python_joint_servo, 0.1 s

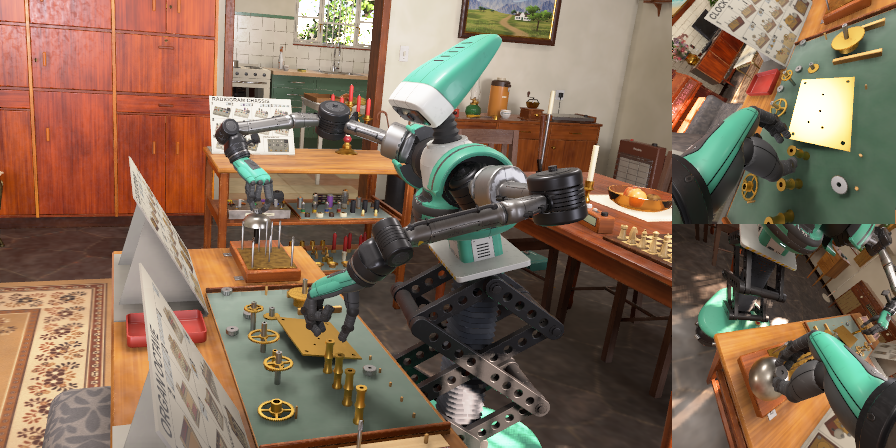R joints 123 30 -115 62 144 -98 -112, 559 -165 132, 0 -1 -100, -77 64 0, 17, tips 15 30 124, 24 61 125, 6 64 125, -10 40 60, -21 40 55. L joints 65 109 -62 97 134 -53 -60, 433 517 89, 1 0 -100, -82 58 -1, 31, tips 15 -24 124, 23 -70 125, 6 -70 125, -10 -40 66, -21 -39 60. Torso joints 132. Base. Camera 594 1579 595, -14 -95 -27, -99 12 8
right.servo_j([2.144, 0.528, -2.006, 1.089, 2.515, -1.706, -1.961])
right.gripper.move(0.017)
right.move_thumb(0.015, 0.030, 0.124)
right.move_index(0.024, 0.061, 0.125)
right.move_middle(0.006, 0.064, 0.125)
right.move_ring(-0.010, 0.040, 0.060)
right.move_little(-0.021, 0.040, 0.055)
left.servo_j([1.132, 1.910, -1.085, 1.701, 2.335, -0.931, -1.040])
left.gripper.move(0.031)
left.move_thumb(0.015, -0.024, 0.124)
left.move_index(0.023, -0.070, 0.125)
left.move_middle(0.006, -0.070, 0.125)
left.move_ring(-0.010, -0.040, 0.066)
left.move_little(-0.021, -0.039, 0.060)
torso.move(0.132)
base.move(0.000, 0.000, 0.000)

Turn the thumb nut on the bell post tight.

right.servo_j([2.163, 0.725, -1.965, 1.318, 2.481, -1.399, -1.522])
right.gripper.move(0.002)
right.move_thumb(0.015, 0.043, 0.120)
right.move_index(0.023, 0.055, 0.123)
right.move_middle(0.006, 0.057, 0.122)
right.move_ring(-0.010, 0.041, 0.058)
right.move_little(-0.021, 0.040, 0.053)
left.servo_j([1.130, 1.905, -1.086, 1.697, 2.333, -0.930, -1.040])
left.move_thumb(0.016, -0.024, 0.124)
left.move_little(-0.021, -0.039, 0.059)
